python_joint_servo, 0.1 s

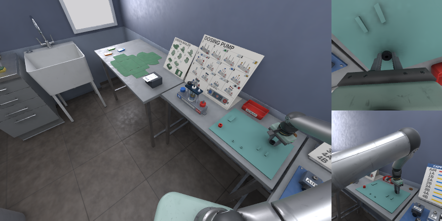R joints 64 63 50 87 -64 53 -114, 549 -349 21, 7 -12 -99, 85 52 0, 28. Torso joints 576. Base. Camera 9 169 729, 65 17 -74, 25 -97 0
arm.servo_j([1.124, 1.099, 0.879, 1.521, -1.113, 0.930, -1.995])
arm.gripper.move(0.028)
torso.move(0.576)
base.move(0.000, 0.000, 0.000)

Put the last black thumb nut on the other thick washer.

arm.servo_j([1.126, 1.094, 0.883, 1.522, -1.109, 0.934, -1.998])
arm.gripper.move(0.024)
